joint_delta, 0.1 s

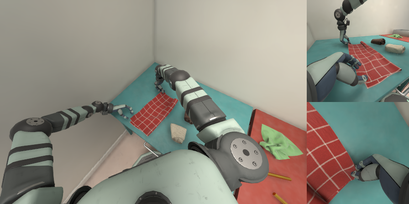R joints 89 3 -7 35 -8 -58 -26, 572 -266 822, -59 -33 -73, 64 37 -68, 0, tips 14 35 105, 19 42 106, 3 40 105, -11 38 103. L joints 83 25 44 71 -16 -49 -49, 447 30 855, -65 -43 -63, -50 86 -6, 30, tips 13 -18 104, 18 -61 105, 4 -61 105, -10 -61 102. Torso joints 772. Base. Head -20 58. Camera 122 -23 1490, 49 -18 -85, -34 -94 0

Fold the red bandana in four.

R500500500501500500500500t501518492i498487494m501495498r500501500 L597514438612522597457499t500500500i500501500m500500500r500500499 B500500500 E500500
